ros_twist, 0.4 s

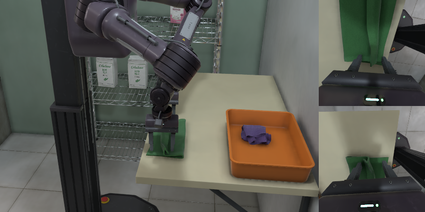R 248 -126 811, 0 0 -100, -100 -7 0, 61. L 233 87 810, 0 0 -100, -100 -7 0, 59. Base. Camera 371 -1217 1531, -11 89 -45, 99 12 0

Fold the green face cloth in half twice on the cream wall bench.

right_twist: {linear: {x: -0.031, y: -0.002, z: 0.001}, angular: {x: 0.00, y: 0.01, z: 0.00}}
right_gripper: {position: 0.047}
left_twist: {linear: {x: -0.027, y: -0.001, z: -0.002}, angular: {x: 0.00, y: 0.00, z: 0.00}}
left_gripper: {position: 0.047}
cmd_vel: {linear: {x: 0.000, y: 0.000}, angular: {z: 0.000}}
